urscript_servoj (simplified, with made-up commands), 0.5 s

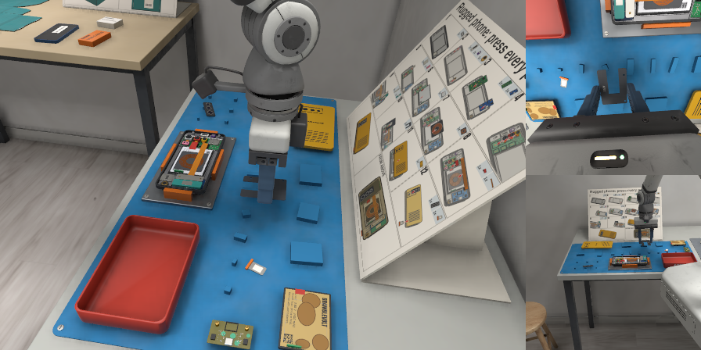R joints -9 45 102 -1 34 -156, 597 83 59, 0 -1 -100, 26 97 -1, 46. Torso joints 545. Camera 502 -311 407, 17 75 -64, 98 -18 5
servoj([-0.1551, 0.7824, 1.7762, -0.0092, 0.5870, -2.7166])
rq_move(149)
set_torso([0.545])

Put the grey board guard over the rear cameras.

servoj([-0.4002, 0.7467, 1.8627, -0.0006, 0.5391, -2.4401])
rq_move(156)
